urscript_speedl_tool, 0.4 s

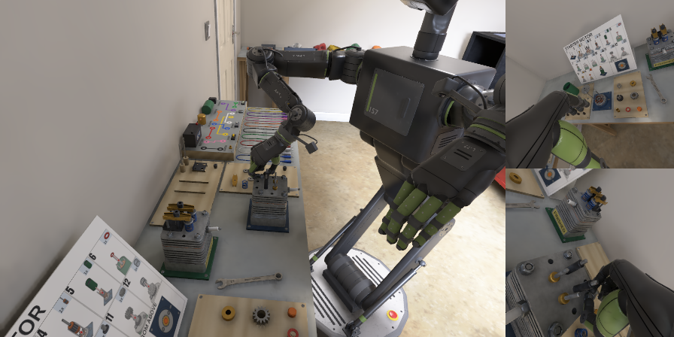R 39 539 745, -10 98 15, -92 -3 -40, 0, tips 18 36 106, 18 60 107, 7 44 70, -10 40 63, -21 39 56. L 259 313 328, 0 100 0, 90 0 43, 96, tips 15 12 123, 21 -106 124, 4 -106 125, -13 -107 122, -28 -104 102. Base. Camera 652, 1 56 83, 100 -2 0

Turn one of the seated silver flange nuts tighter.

speedl(in_tool([0.002, -0.002, 0.000, 0.08, -0.02, 0.50]), a=5) # right
rq_move(255) # right
set_thumb([0.000, 0.000, 0.000]) # right
set_index([0.000, -0.002, 0.000]) # right
set_middle([0.000, 0.000, -0.007]) # right
set_ring([0.000, 0.000, -0.006]) # right
set_little([-0.001, 0.000, -0.004]) # right
speedl(in_tool([0.000, 0.000, 0.000, 0.00, 0.00, 0.00]), a=5) # left
rq_move(0) # left
set_thumb([0.000, 0.000, 0.000]) # left
set_index([0.000, 0.000, 0.000]) # left
set_middle([0.000, 0.000, 0.000]) # left
set_ring([0.000, 0.000, 0.000]) # left
set_little([0.000, 0.000, 0.000]) # left
set_base([0.000, 0.000, 0.000])
